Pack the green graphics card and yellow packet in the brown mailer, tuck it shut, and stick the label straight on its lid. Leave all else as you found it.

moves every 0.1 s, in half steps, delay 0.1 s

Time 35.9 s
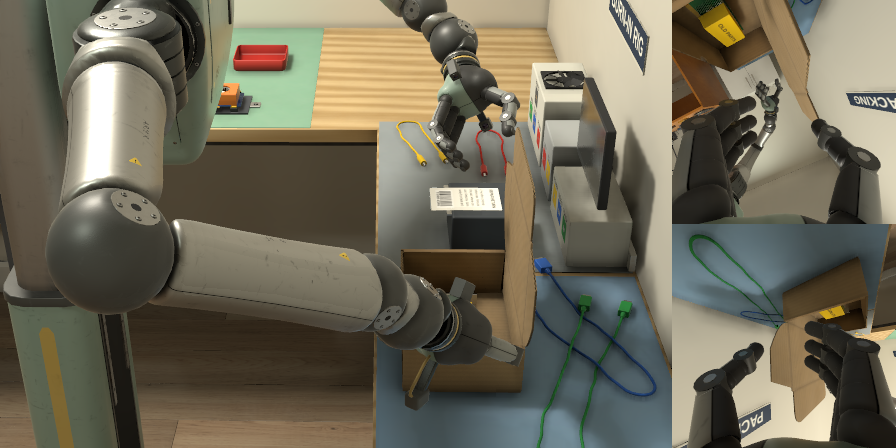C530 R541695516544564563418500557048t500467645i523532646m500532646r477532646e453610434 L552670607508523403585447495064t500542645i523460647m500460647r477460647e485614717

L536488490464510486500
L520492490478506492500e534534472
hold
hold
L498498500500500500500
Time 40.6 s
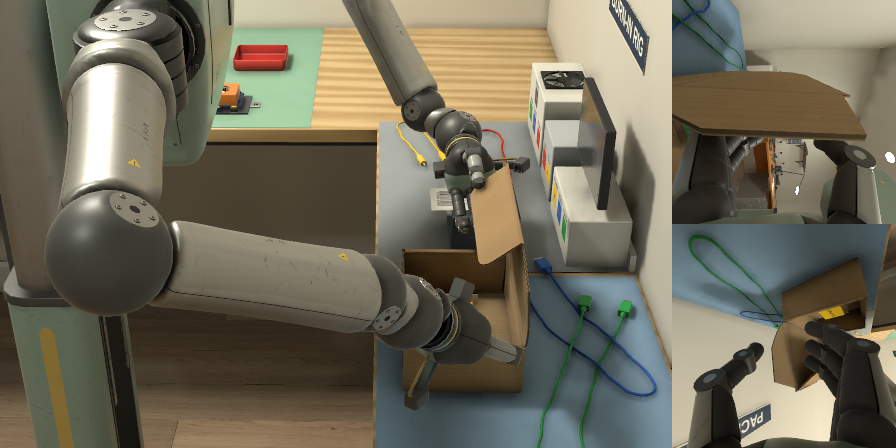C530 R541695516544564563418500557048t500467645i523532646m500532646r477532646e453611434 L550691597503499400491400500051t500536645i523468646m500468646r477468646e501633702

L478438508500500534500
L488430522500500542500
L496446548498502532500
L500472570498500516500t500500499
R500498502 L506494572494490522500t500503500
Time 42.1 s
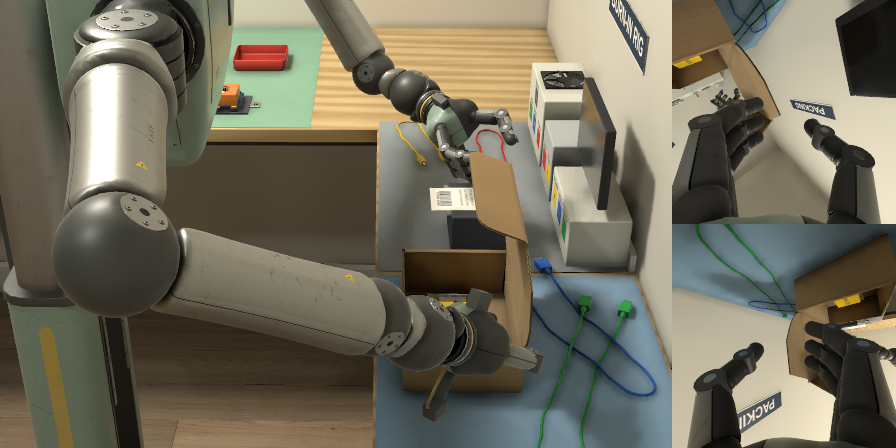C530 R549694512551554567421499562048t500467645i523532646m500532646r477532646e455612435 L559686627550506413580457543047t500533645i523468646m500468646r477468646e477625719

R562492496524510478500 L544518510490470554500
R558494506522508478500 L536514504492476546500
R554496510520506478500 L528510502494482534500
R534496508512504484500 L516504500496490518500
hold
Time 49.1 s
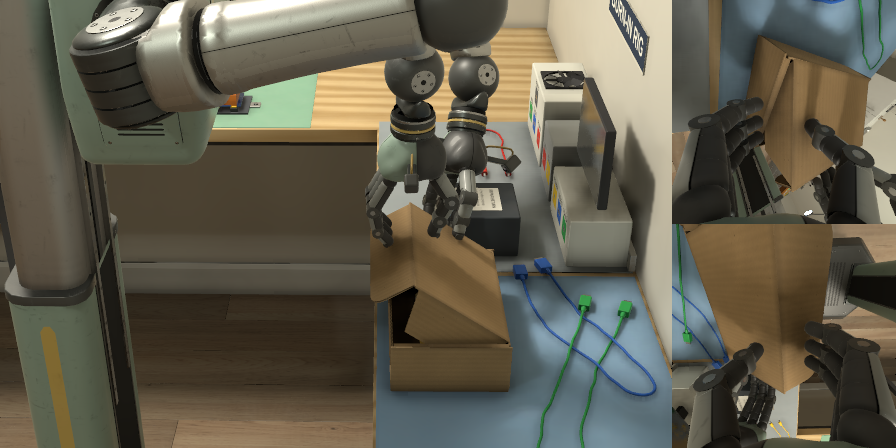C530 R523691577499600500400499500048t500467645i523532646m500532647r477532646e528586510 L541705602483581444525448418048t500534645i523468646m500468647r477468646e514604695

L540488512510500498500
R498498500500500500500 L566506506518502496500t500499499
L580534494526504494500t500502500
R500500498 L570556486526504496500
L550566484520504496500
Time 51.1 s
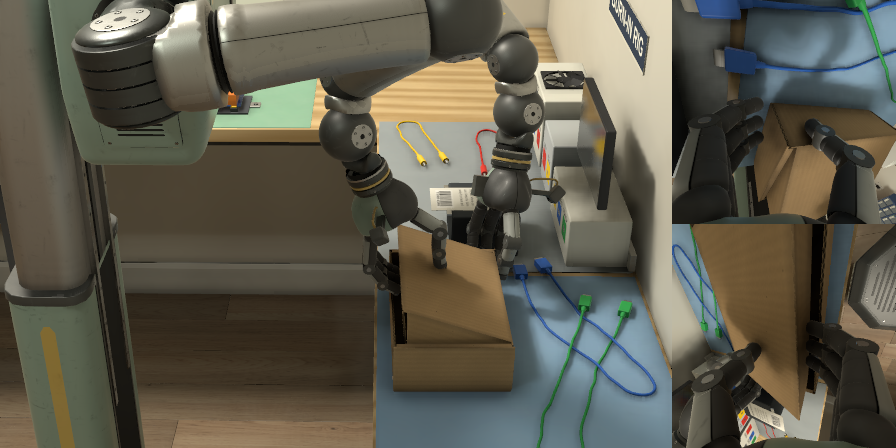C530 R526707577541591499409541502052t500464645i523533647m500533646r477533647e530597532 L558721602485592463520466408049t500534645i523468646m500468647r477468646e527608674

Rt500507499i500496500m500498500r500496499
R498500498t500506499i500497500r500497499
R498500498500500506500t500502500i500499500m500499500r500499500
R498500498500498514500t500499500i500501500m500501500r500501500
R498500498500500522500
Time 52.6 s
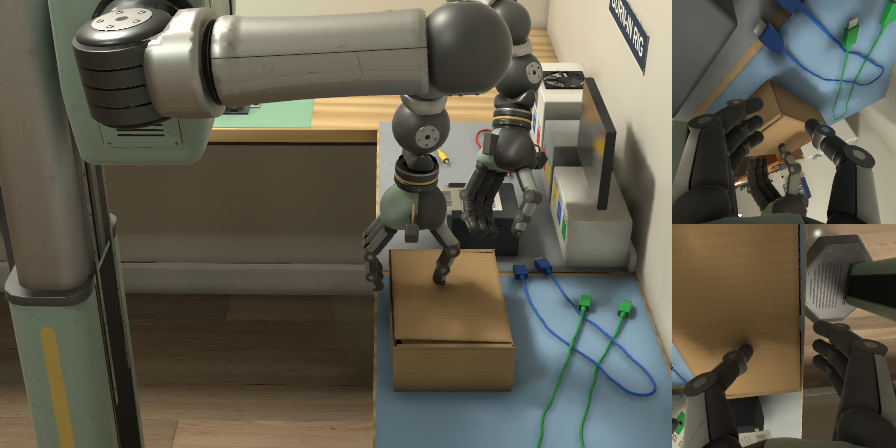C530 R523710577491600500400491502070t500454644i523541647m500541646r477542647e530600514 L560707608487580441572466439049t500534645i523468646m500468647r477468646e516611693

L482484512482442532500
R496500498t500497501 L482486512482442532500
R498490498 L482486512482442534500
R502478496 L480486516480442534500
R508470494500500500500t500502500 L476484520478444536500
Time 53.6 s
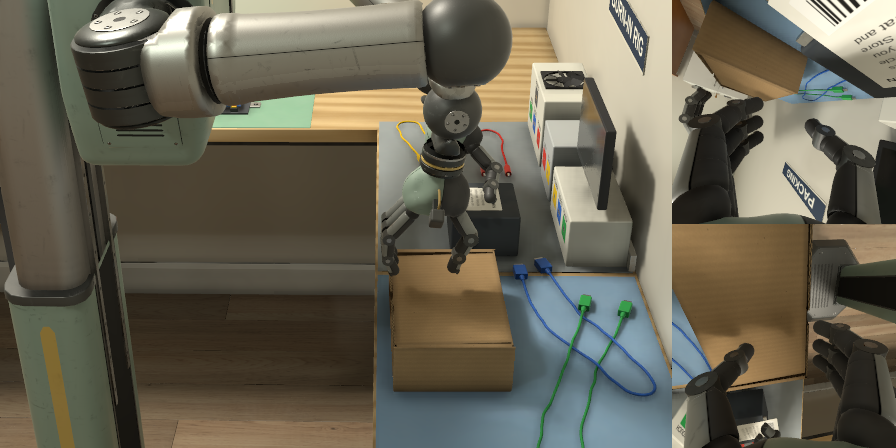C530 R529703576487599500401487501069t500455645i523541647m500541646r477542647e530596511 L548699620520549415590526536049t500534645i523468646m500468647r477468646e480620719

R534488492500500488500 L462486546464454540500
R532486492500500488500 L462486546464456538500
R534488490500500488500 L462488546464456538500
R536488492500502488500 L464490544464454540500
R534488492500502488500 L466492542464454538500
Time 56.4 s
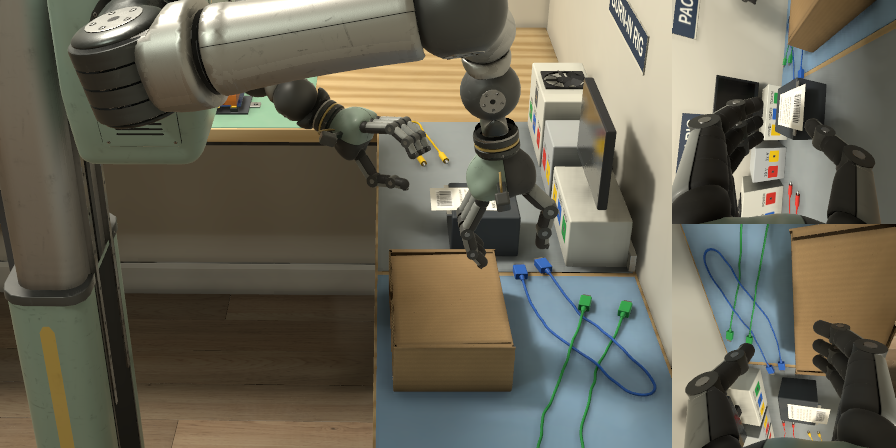C530 R557694571517599500401517501068t500456645i523541647m500541646r477542647e528588509 L527705650580527447469595501048t500534645i523469646m500468647r477469646e456620724

L528540476498500462500t500489500i500510500m500511500r500510500e544612456
L534530472500500470500t500496499i500502500m500502500r500502500e520594458
L536516472500500478500t500499500i500500501m500501500r500501500e512568466
L526504482500498486500t500498500i500502500m500502500r500502500
Lt500498500i500501500m500502500r500501500
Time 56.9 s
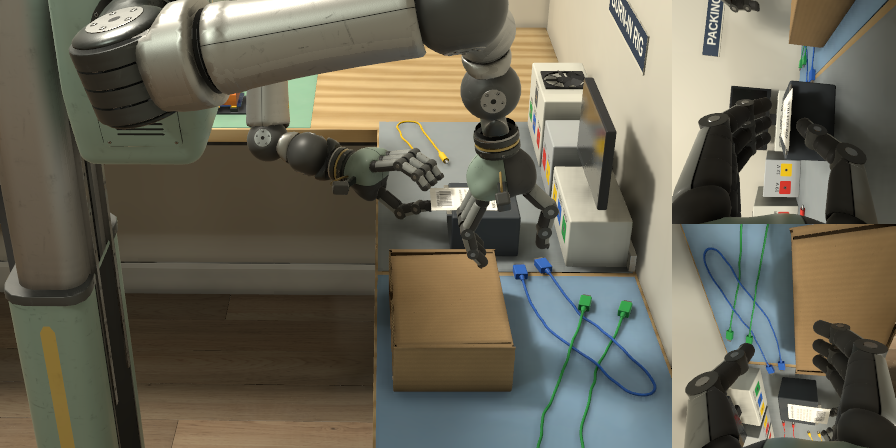C530 R558694572517599500401517501068t500456645i523541647m500541646r477542647e528587509 L535713645584502446497600500029t500524645i523477647m500477647r477477647e466645715

Lt500494498i500504499m500504499r500503499
Lt500498500i500503500m500502500r500502500
Lt500498500i500501500r500501500
Lt500501501
Lt500497500i500504500m500504500r500503500
Lt500496500i500505500m500505500r500504500
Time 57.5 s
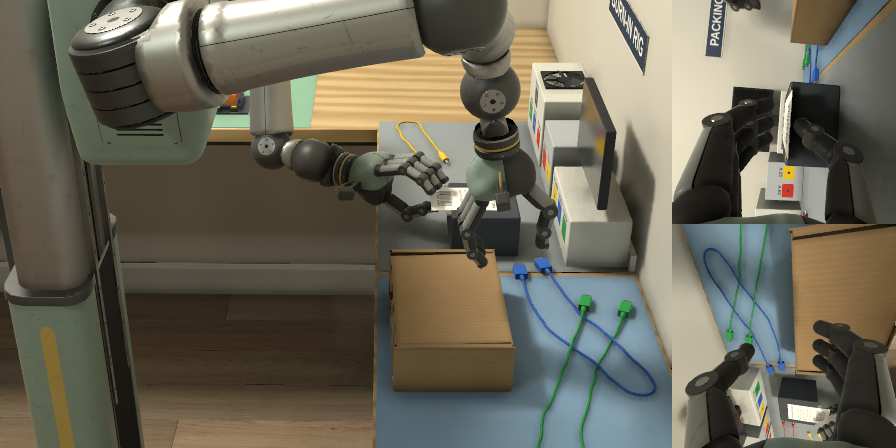C530 R558694571517599500401517501068t500456645i523541647m500541646r477542647e528587509 L536714644585500447499600500022t500521644i523480647m500481647r477480646e466647714

L498498498i500505500m500505500r500504500
Lt500496500i500505500m500505500r500504500
Lt500496500i500505500m500505500r500504500
Lt500496500i500505500m500505500r500504500
Lt500496500i500505500m500505500r500504500
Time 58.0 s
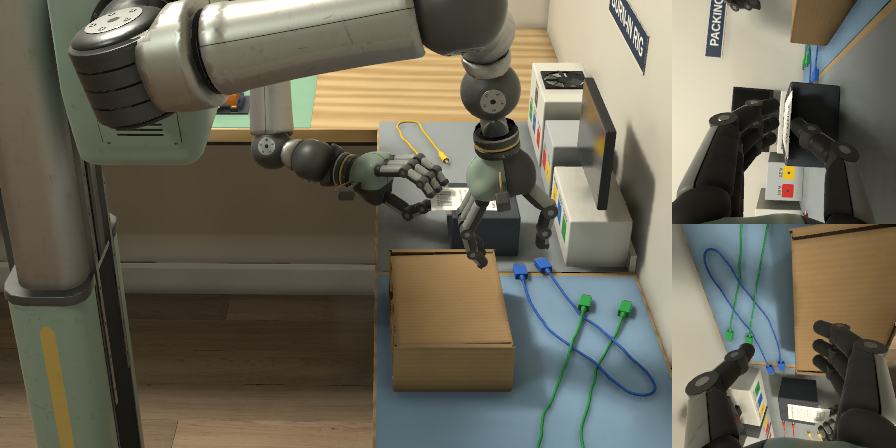C530 R558694571517599500401517501068t500456645i523541647m500541646r477542647e528587509 L536714644585501447499600500011t500516644i523487647m500488647r477485646e466647714

Lt500496500i500505500m500505500r500504500
Lt500496500i500505500m500505500r500504500
Lt500496500i500505500m500504500r500505500
Lt500496500r500505500
Lt500496500i500501500m500501500r500505500
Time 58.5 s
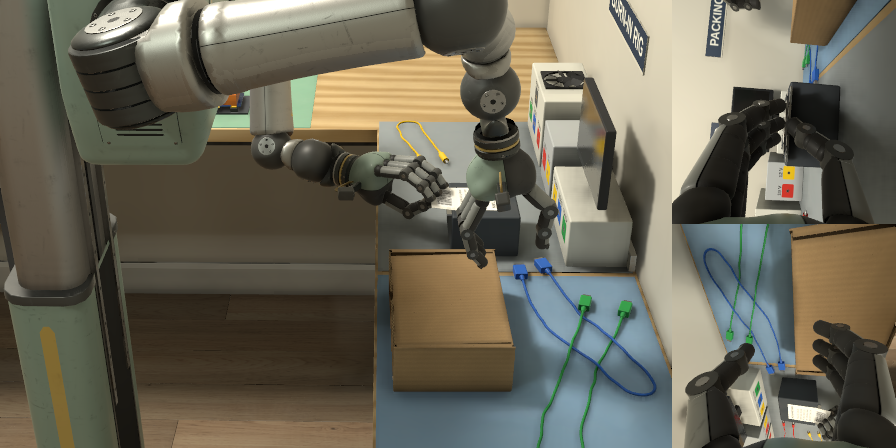C530 R558694571517599500401517501068t500456645i523541647m500541646r477542647e528587509 L536714644585501447499600500000t500511645i523494647m500494647r477491646e466647714

Lt500495500
Lt500498499i500503499m500503499r500500499
Lt500495498i500506498m500505498r500501499
Lt500493496i500508497m500507497r500503498
Lt500492496i500506497
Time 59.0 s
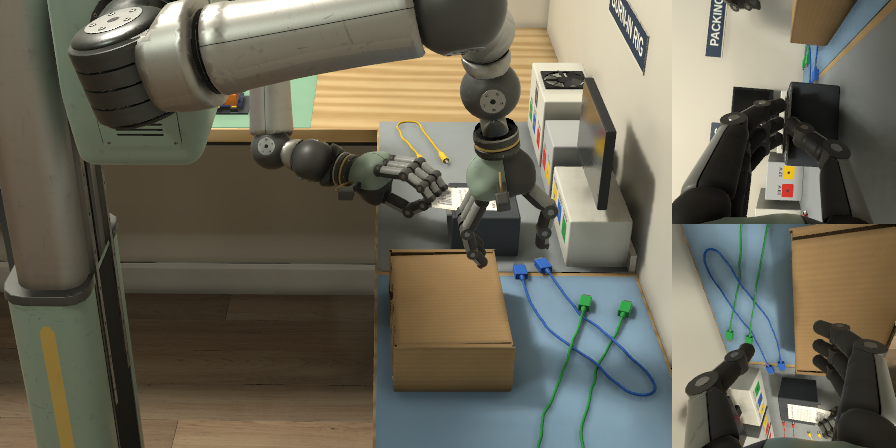C530 R558694571517599500401517501068t500456645i523541647m500541646r477542647e528587509 L536714644585501447499600500000t500510645i523494647m500494647r477495646e466647714

Lt500491496i500504498m500507497r500504499
Lt500492496i500503499
hold
Lm500507497
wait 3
L498500500
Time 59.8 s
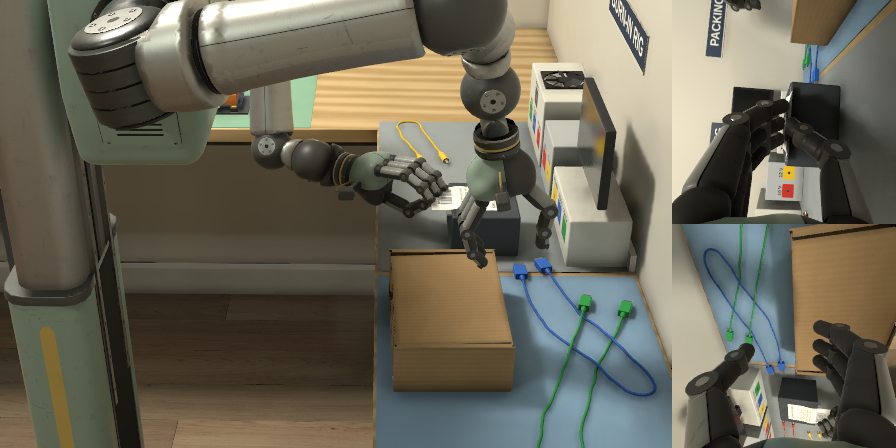C530 R558694571517599500401517501068t500456645i523541647m500541646r477542647e528587509 L536714644585500447499600500000t500509644i523496647m500495647r477496646e466647714

hold
hold
hold
L482492500
L466484500
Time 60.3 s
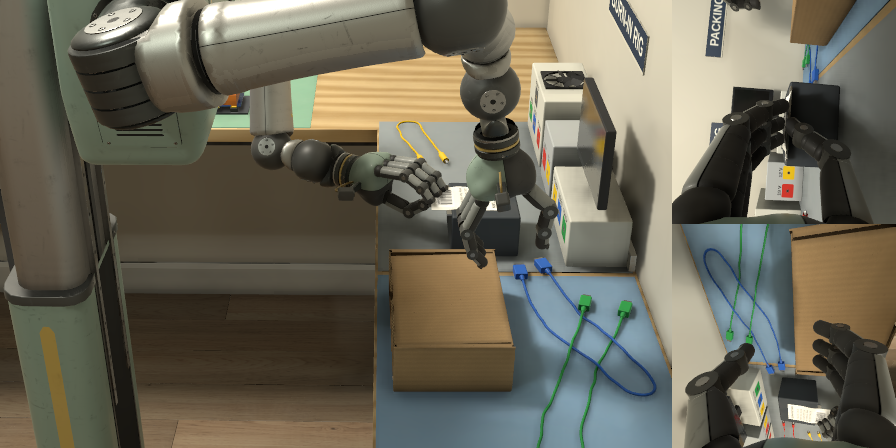C530 R558694571517599500401517501068t500456645i523541647m500541646r477542647e528587509 L536714644585500447500600500000t500509645i523496647m500495647r477496646e466647714

L462470500e474476518
L474456496
L482440476t500494498i500503499r500501499
L488434450
L494456422500500502500
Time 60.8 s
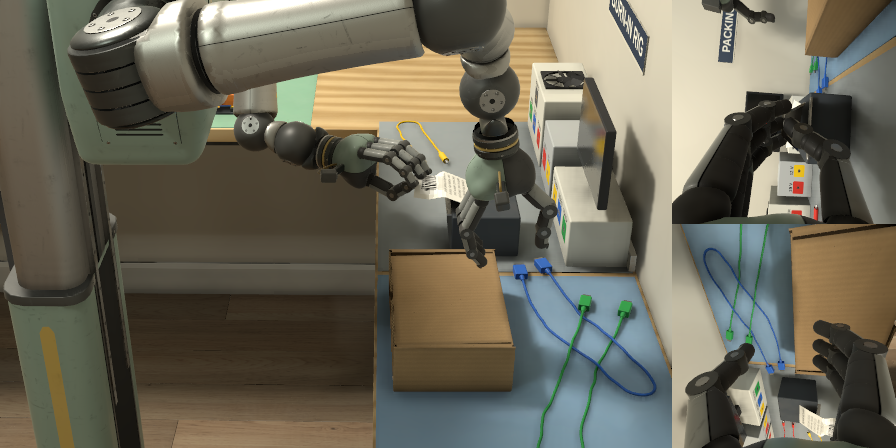C530 R557694572517599500401517501068t500456645i523541647m500541646r477542647e528587509 L529703641585501447499600500000t500508644i523500645m500494647r477498645e462641718

L494482400
L494492388500500502500i500500499m500509496
L494496386500500502500e530570456
L494496386500500502500e532572448
L494496386500500502500e528574440
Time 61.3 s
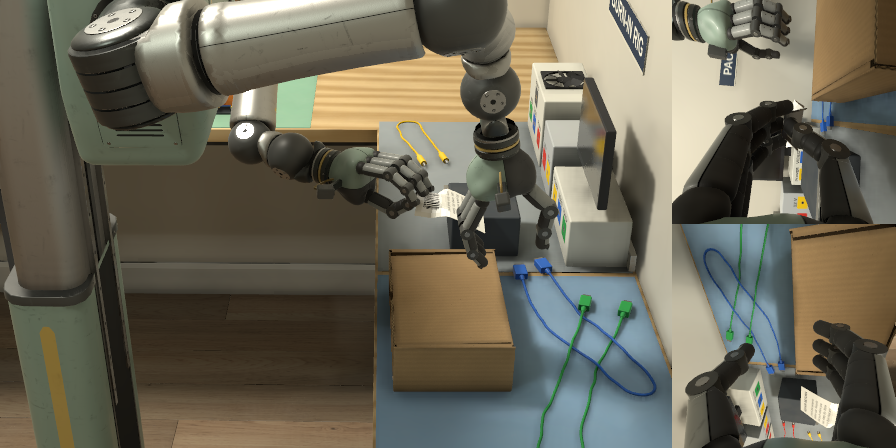C530 R558694571517599500401517501068t500456645i523541647m500541646r477542647e528587509 L528699614585502447497600500000t500507644i523501644m500494647r477498645e466651712

L494498386500500504500e522576432
L494500390500500504500e520572426
L494502390500500508500e518568422
L494504398502500510500e516558424
L494506414502500510500e512546432
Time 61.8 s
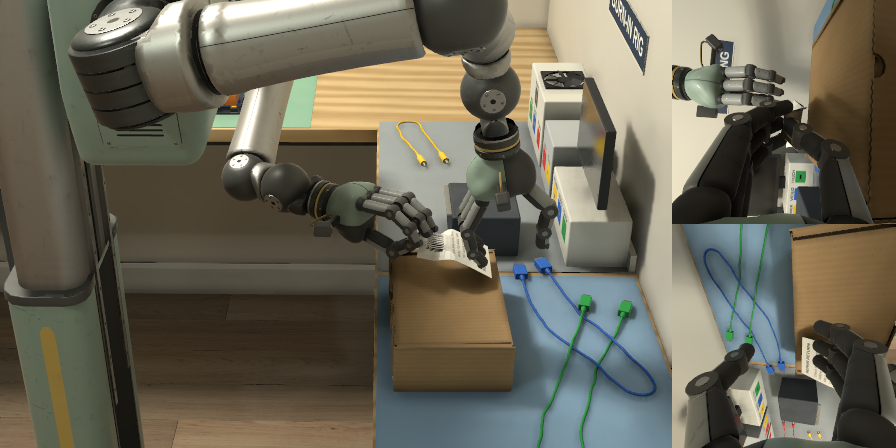C530 R558694571517599500401517501068t500456645i523541647m500541646r477542647e528587510 L528699584585506448492600500000t500507644i523500644m500494647r477498645e472671693

L494506438500500510500e508532448
L494504466
hold
L498498500
hold
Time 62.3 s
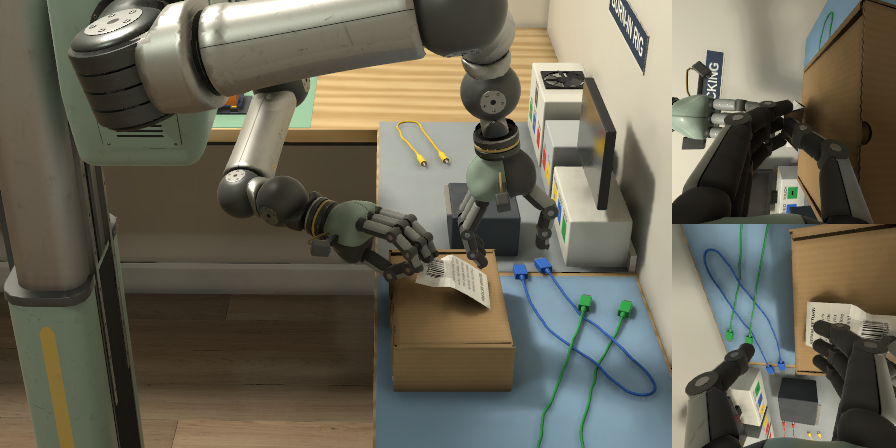C530 R558694571517599500401517501068t500456645i523541647m500541646r477542647e528587510 L527700573585511448487599500000t500507644i523500644m500494647r477498645e473678682

hold
hold
L498504496502498512500
R498502498 L498510496502496524500
R498522498 L498512496502496530500
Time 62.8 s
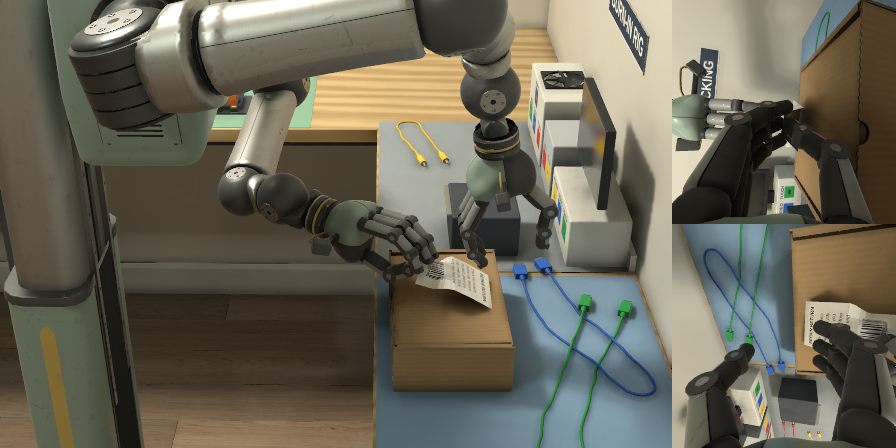C530 R558694571517599500401517501068t500456645i523541647m500541646r477542647e528587510 L527701573584517449481598501000t500507644i523500644m500494647r477498645e473678682

R500542496 L498512498502498528500
R502550496 L500506498500500518500
R502546498
R498536498 L498498500
R498524498
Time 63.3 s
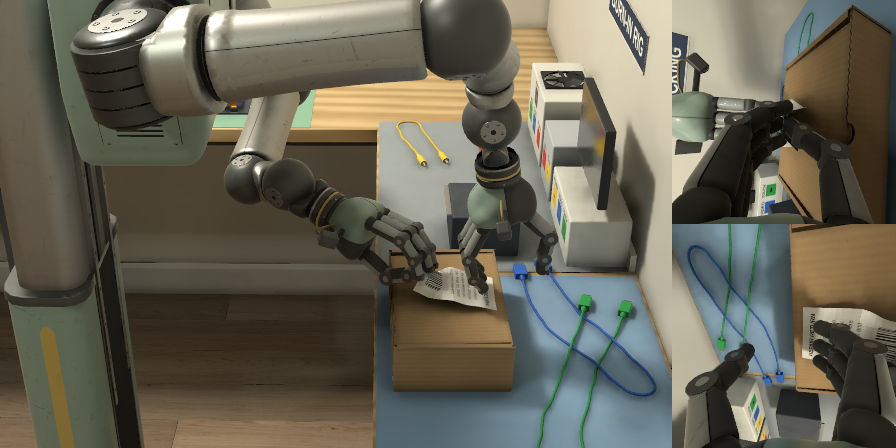C530 R558705571517599500401517501068t500456645i523541647m500541646r477542647e529594511 L527704572581531450465594500000t500507644i523500644m500494647r477498645e474678682

R498518500
R498516500
R498510500
hold
R498504498i500501500r500499500
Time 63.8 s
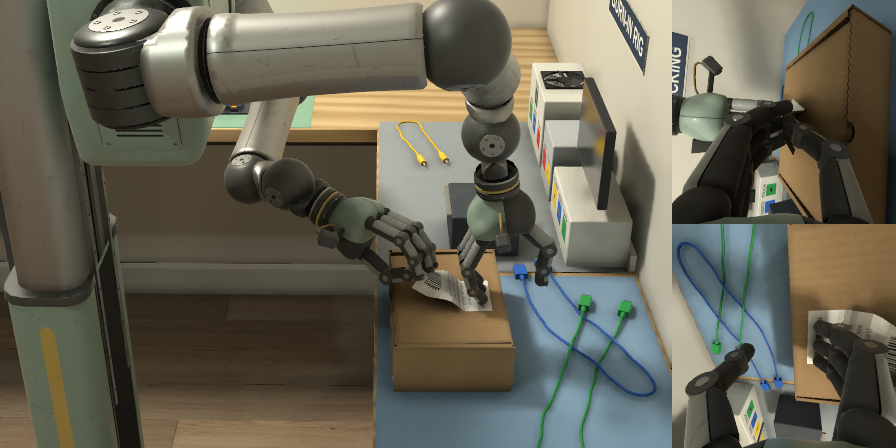C530 R558709571517599500401517501068t500456645i523541647m500541646r477543646e530597511 L527704573581531450465594501000t500508644i523500644m500494647r477498645e474678682

hold
hold
Lt500497499m500505498
Lt500501500m500501500
Li500499500m500499500r500499500
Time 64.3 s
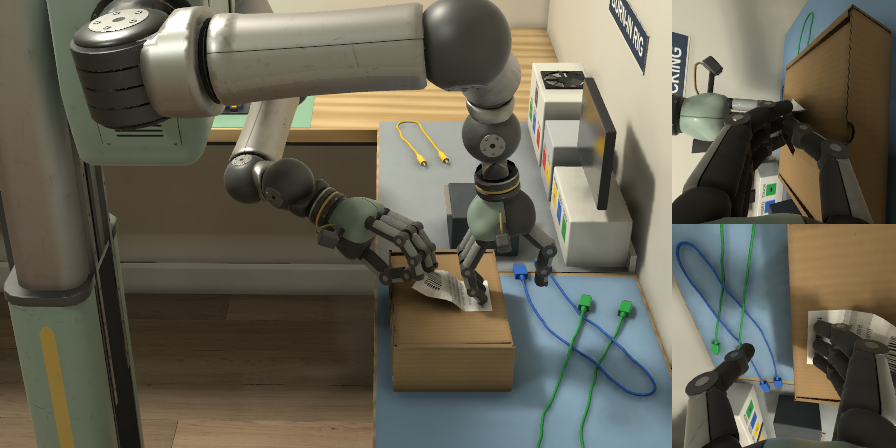C530 R558709571517599500401517501068t500456645i523541646m500541646r477542646e530597512 L527704573581531450465594500000t500508644i523500644m500494647r477498645e474678682

Rm500501501r500499501 Lt500501500
Ri500502500 Lt500501500i500498500m500499500r500498500
Lt500501500i500498500m500498500r500498500
Lt500506500i500494501m500495500r500494501
Rm500501500 Lt500510500i500488501m500491499r500490501
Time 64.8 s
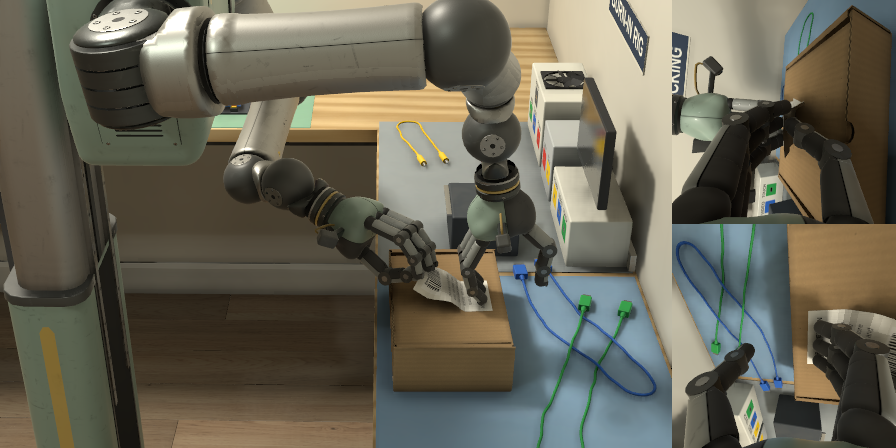C530 R558709571517599500401517501068t500456645i523542646m500542647r477542647e530597511 L527704573581531450465594500000t500510645i523498644m500492648r477496645e474678682

Rr500499500 Lt500511500i500488502r500490502
Rm500502500 Lt500510500m500495499
Lt500508500i500495501m500498500r500496501
hold
Lt500503500
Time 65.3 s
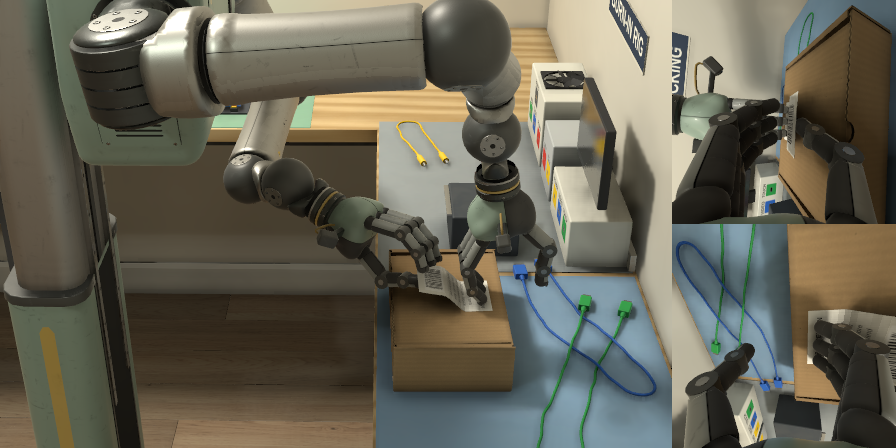C530 R558709571517599500401517501068t500456645i523542646m500542647r477542647e530597511 L527704573581531450465594501020t500522645i523486646m500484646r477486647e474678682

Lt500501500r500499500
Ri500501501r500498500 Lt500499500
Lt500498500
Lt500497500
Rr500500499 Lt500496501
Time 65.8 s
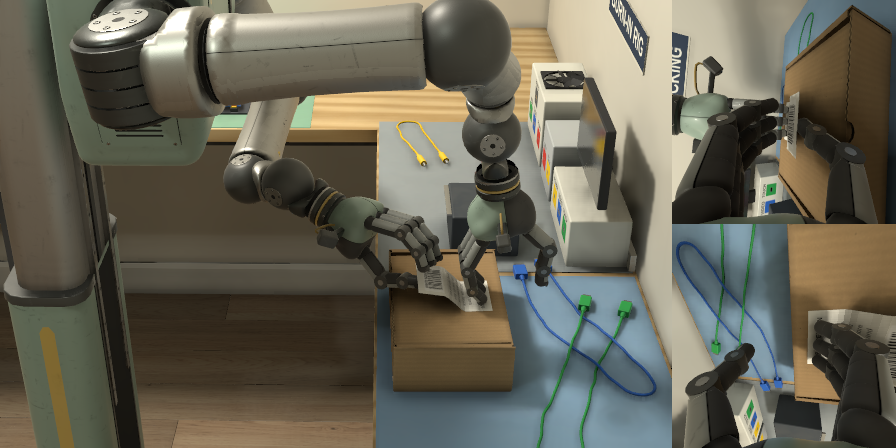C530 R558709571517599500401517501069t500456645i523542647m500542647r477541647e530597511 L527704573581531450465594501021t500523644i523485646m500484647r477485647e474678682

Rr500501500 Lt500496501
L496500498500500508500
R498506498 L492500498500500518500t500498500
L490502498502500528500t500498500e520488506
L488502498502500534500t500499500
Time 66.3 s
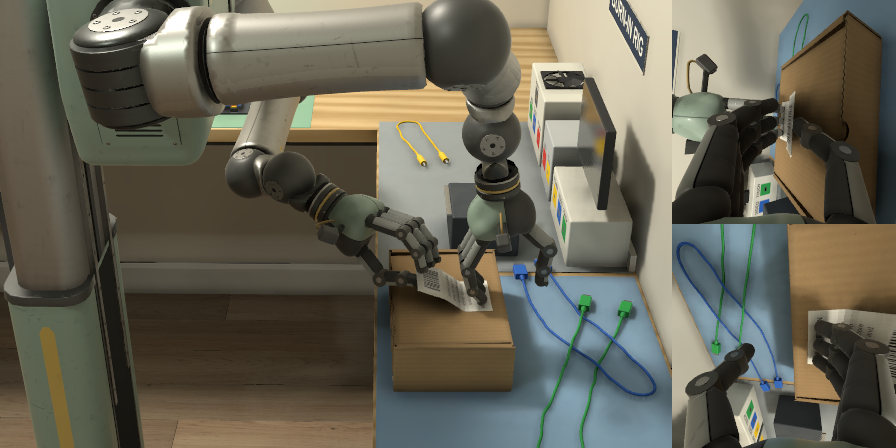C530 R558709571517599499401517501069t500456645i523542647m500542647r477542647e530597512 L526704573578538450457590501017t500518645i523485646m500484647r477485647e474677683

L484504498500500536500
L476506498500500536500
Ri500499501 L476504500502502530500t500499499
L484502500502500524500
Ri500497501m500499500 L492502500500500514500
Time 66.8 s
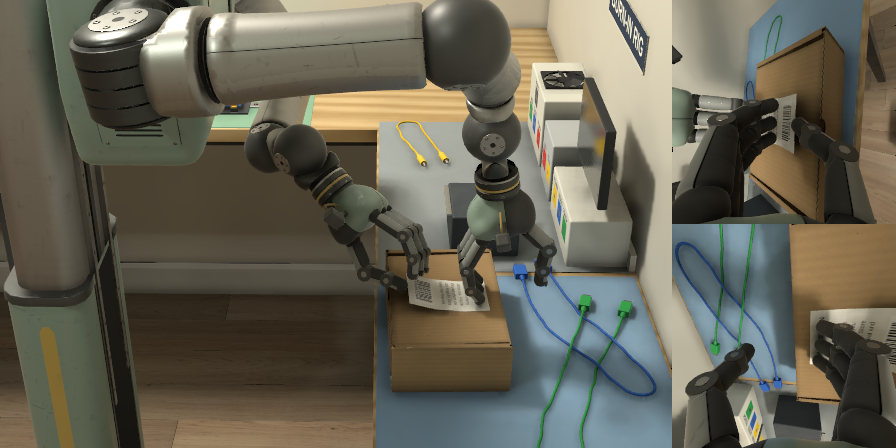C530 R558709571516599499401516501070t500456645i523544647m500543647r477542647e530597512 L522706573563560450432573501016t500518645i523485646m500484647r477485647e480673686

hold
Rm500499500
Ri500497500
Ri500496500 L494500498t500501500i500498500m500499500r500498500
Rm500498500 L476506492500500498500t500505500i500495500m500495500r500495500
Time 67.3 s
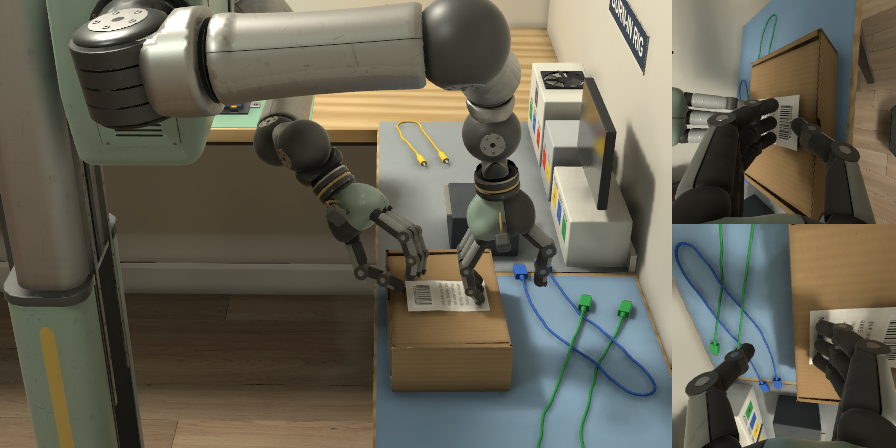C530 R558709571516599499401516501070t500456645i523544646m500543647r477542647e530597512 L521707573561562450429570501016t500518645i523485646m500484647r477485647e481670688

L450514486500500496500t500508500i500491500m500492500r500491500e470538466
Ri500496501 L430522480498500494500t500509500i500491500m500492500r500492500e450550456
Ri500496501 L424530480498500492500t500506500i500494500r500494500e438548460
L442548486e456528478
L470562494e482508496
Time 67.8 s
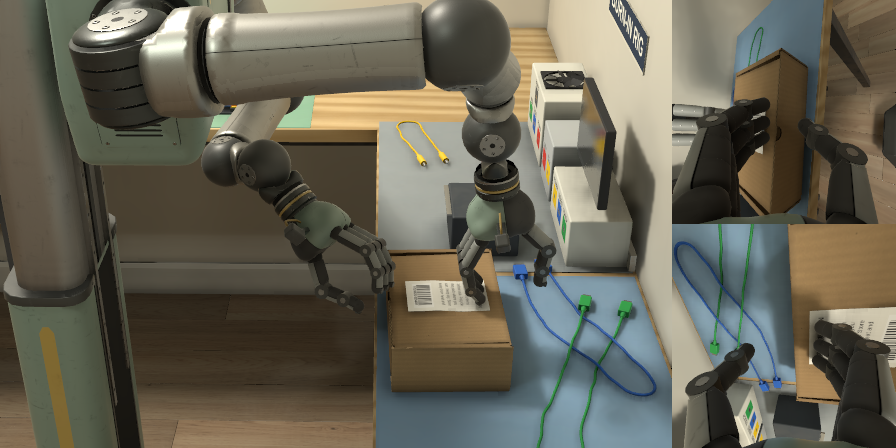C530 R558709571516599500401516501069t500456645i523543647m500542646r477542647e530597512 L506712569563559449432573501033t500526645i523475646m500476647r477475647e471680680

L498558498e504498504
R500506498i500496501 L512542498
R484506498 L510522500
R466506498m500501500 L504506500
R454506498m500501500 L502500500
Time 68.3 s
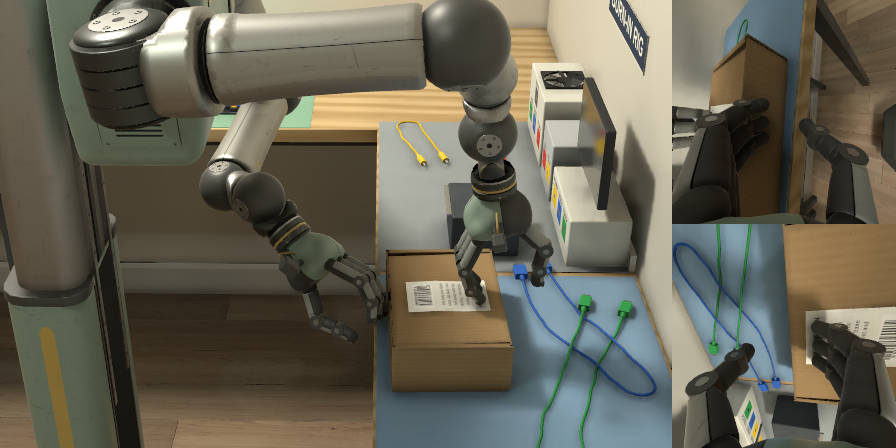C530 R556709571516599499401516501067t500456645i523537647m500540646r477541647e530597512 L506724568563559449432574501034t500527645i523475646m500475647r477476646e470680680

R448506498500498498500i500504500r500502500e500500498
R450506498i500506500m500502500r500503500e500498500 Lr500498500
R450506498i500507500m500503501e500500498
R448506498i500508500m500504501r500505500e500504498 Lr500497501
R448506498i500508500m500505501e500502500
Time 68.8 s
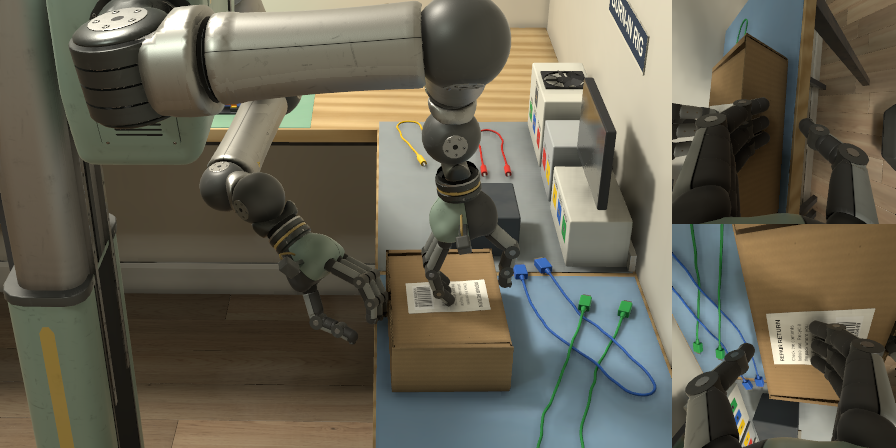C530 R544709571517599500401517501066t500456645i523537646m500540646r477541646e530597511 L506724568563559449432574501035t500527645i523475646m500475647r477476646e470680680

R450504498i500508500 Lr500497501
R454504498500498500500m500506501 L500498500r500497501
R468492498r500501501 L488490514
R484476496m500506500r500499500 L474480530r500497501
R496466486500500500500i500500501m500502499r500498500 L478470554r500499500
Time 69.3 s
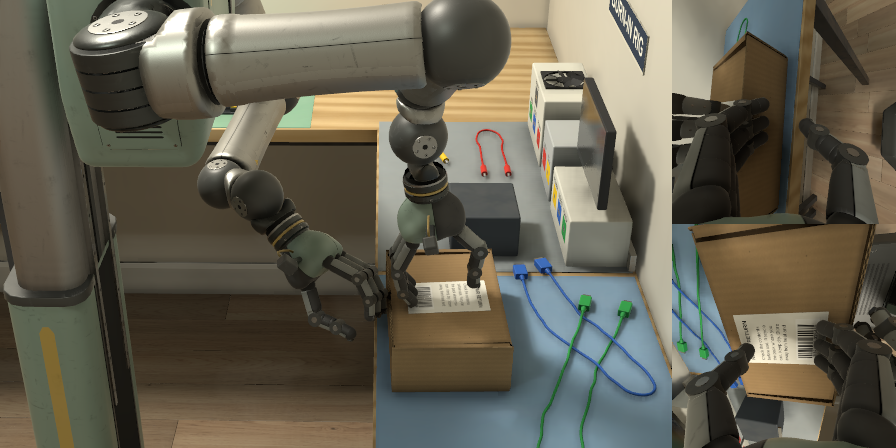C530 R534709570517599500401517500071t500456645i523545646m500544647r477544647e530596511 L505723570563559449432574501035t500527645i523475646m500475647r477474647e469681681

R496464472500500504500i500497500m500498499 L494466574r500501499e500444574
R498466454500500508500m500497500 L508466584500500498500e510426586
R500464440500500510500 L514468588
R498466434500500512500 L516468586
R498462432500500512500i500499500 L514468584
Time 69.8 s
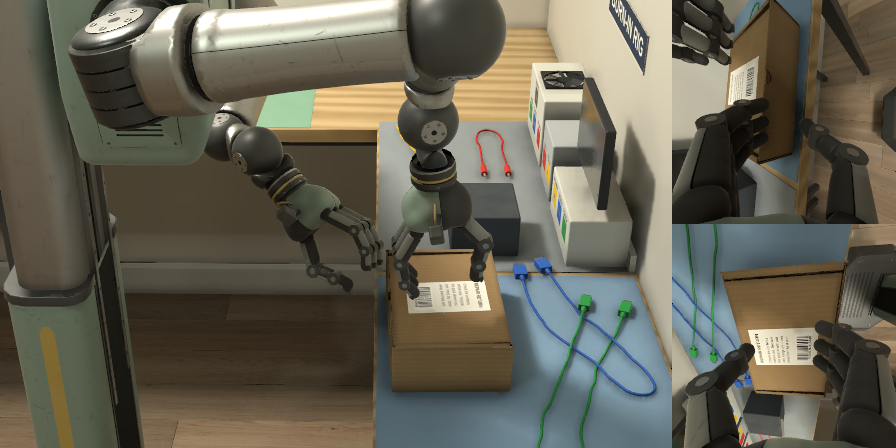C530 R534699560511599500401511500069t500456645i523543646m500543647r477542646e526590499 L505714592563558449433574501035t500527645i523475646m500475647r477474646e468666700

R498462434500500512500 L514468584
R498466440500500510500 L514468582
R498472450500500508500e474480458 L510474570
R498480462500500506500 L506480550
R498488478500500504500 L504488528
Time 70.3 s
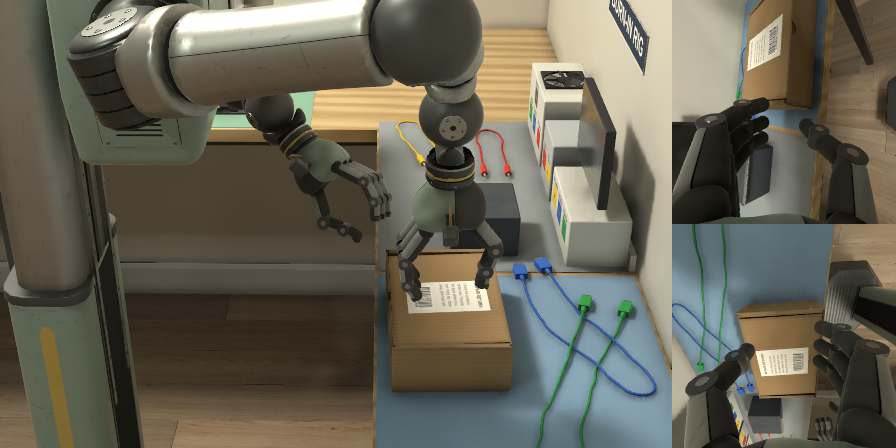C530 R534691545502600500400502500069t500456645i523542647m500542647r477542646e518584482 L509707613563559449432574501035t500527645i523475646m500475647r477474646e463638719

L502496510
hold
hold
R516510520498500496500 L494508476
R534520540496500492500 L488516450
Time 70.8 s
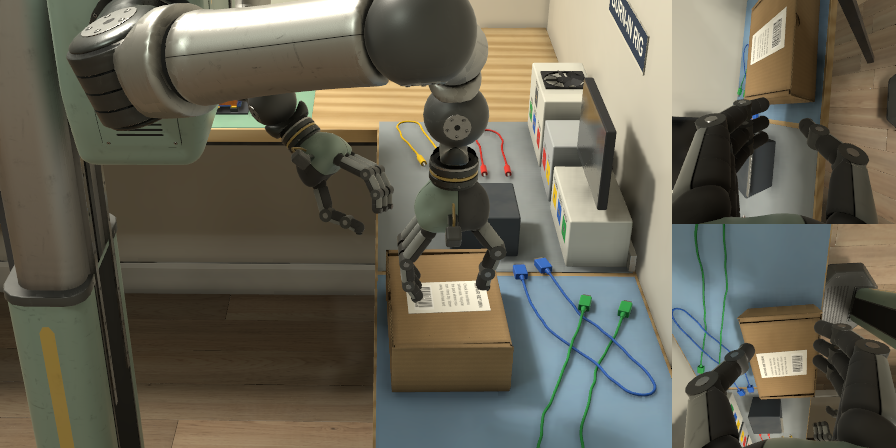C530 R534690543500600500400500500069t500456645i523542647m500542647r477542646e517583480 L509706615563558449433574501035t500527645i523475646m500475647r477474646e461632721

R546526556496500490500 L484524434e532592454
R552530564496502488500 L482528426e530602442
R554532568496502488500 L480528418e522604432
R554530566496500488500 L480528420e510596426
R552530564496500488500 L478530418e504590422
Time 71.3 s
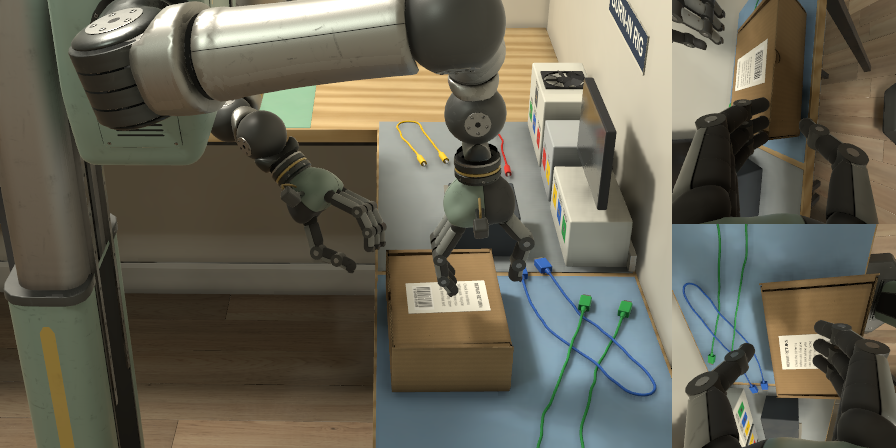C530 R548698560510599496400510500069t500456645i523542647m500542647r477542646e526587499 L505713596563558449433574501035t500527645i523475646m500475647r477474646e467656708

R546530556496500488500 L480530418e500582422
R532524540498500490500 L482528422e498570424
R518520524 L486524428
R508520510 L496520442
R500520502500500498500 L506516460
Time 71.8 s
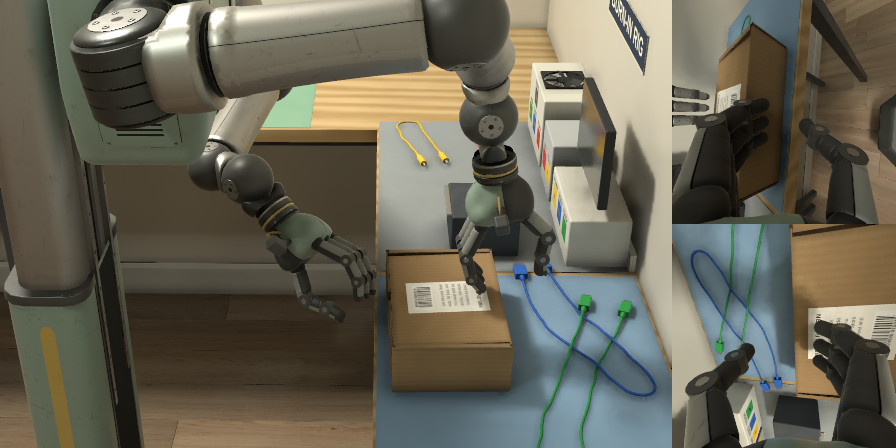C530 R558705571517598493401517500069t500456645i523542647m500542647r477542646e530594516 L501721575563558449433574501035t500527645i523475646m500475647r477474646e467677687

R498520498 L516514472
R498518498 L520512480
R498512498 L514506488
Rr500500501
hold
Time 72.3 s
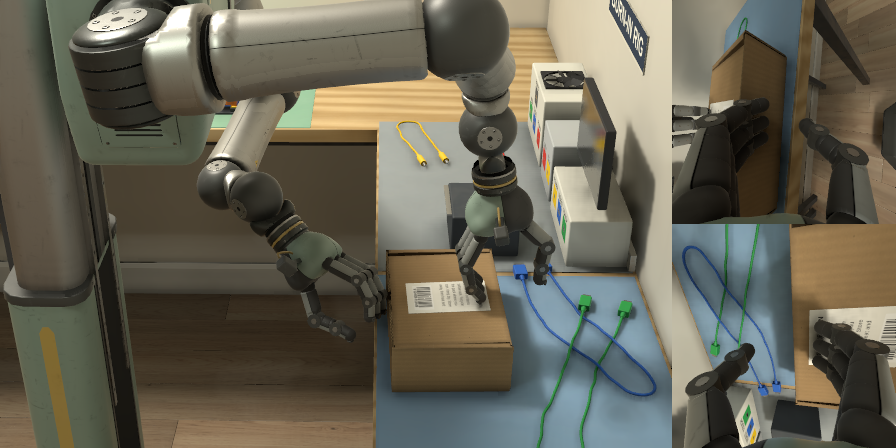C530 R558709571517598494401517500068t500456645i523542647m500542647r477542646e530597517 L505724569564558449433574501035t500527645i523475646m500475647r477474646e469680681

hold
R480508500r500501502 L502500500
R462508500 L504500500
R450508500 L504498500
R446508498m500503500r500508502e500498504
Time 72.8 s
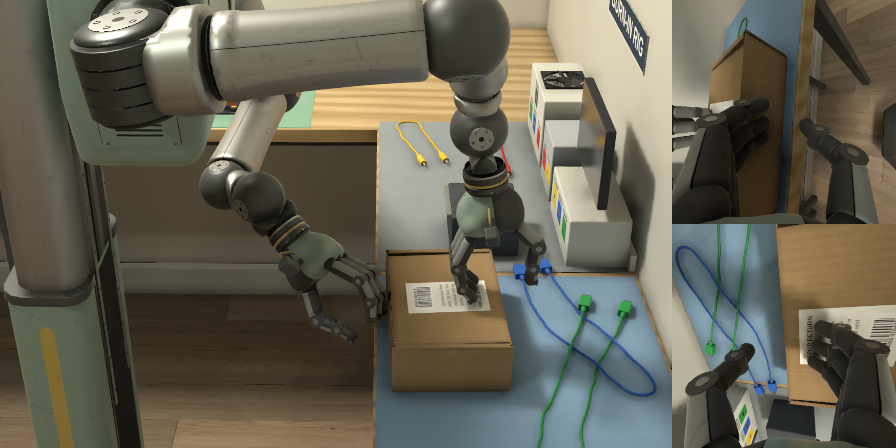C530 R554709572517598494401517500066t500456645i523542647m500540646r477535646e530597516 L506724570563558449433574501035t500527645i523475646m500475647r477475646e470680681

R446506498r500510502
R448506498m500504500r500512501
R450506496m500504500r500514501 Lr500498501
R448506496m500502500r500515501
R448506498r500515501
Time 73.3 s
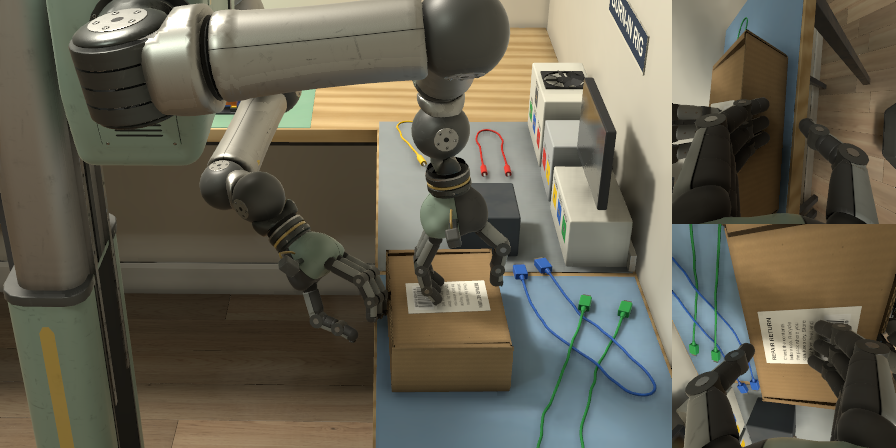C530 R542709571517598494402518500069t500456645i523542647m500543646r477536646e530596516 L506724570564558449433574501035t500527645i523475646m500475647r477476646e470680681

R452504498r500515501 L498498502r500497501
R468490496m500499500r500515500 L484490516
R484474492r500514500 L472478536e490484532
R496464478500500502500r500503500 L478468560r500499500
R498462460502500506500r500493500 L496464578r500501499
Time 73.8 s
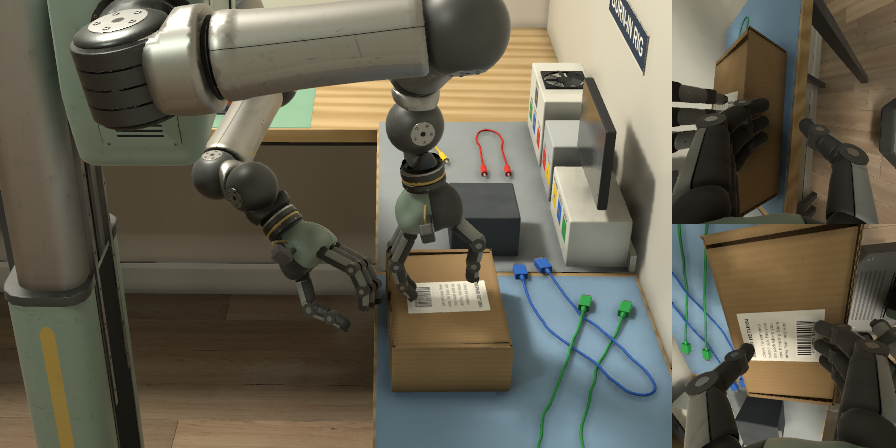C530 R534706570517598494401517500069t500456645i523542647m500543646r477551647e530595516 L503721575563558449433574501035t500527645i523475646m500475647r477474647e468678684

R498462440504500510500r500491500 L508464588
R498460428504498510500e476466412 L512464588
R498458424504498510500e468464410 L512462586
R498460428504500510500r500498500 L510464582
R496470444502500508500 L508472564
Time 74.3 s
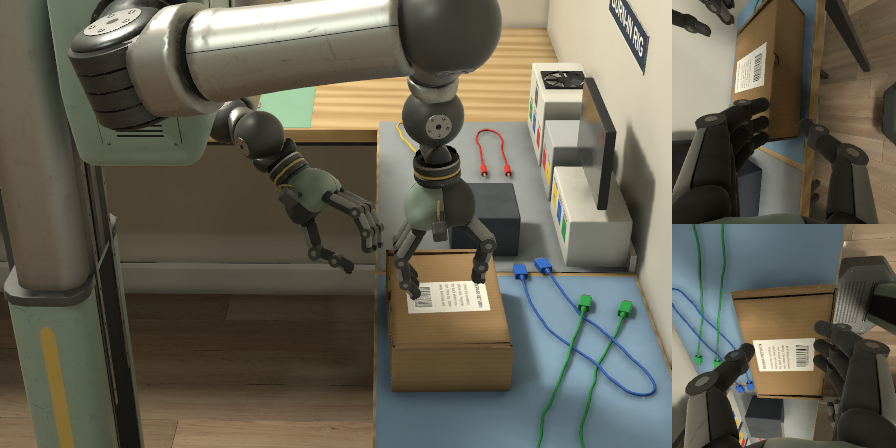C530 R534695554509600497400509500069t500456645i523542647m500542646r477543647e524586495 L505711599563559449432574501035t500527645i523475646m500475647r477475646e466657707

R498480462502500506500 L506482542
R498486472500500506500 L504488532
R500488474500500504500 L504488528e502454520
R498486476502500504500 L502490520e526462510
R498490480 L500496510e538478500
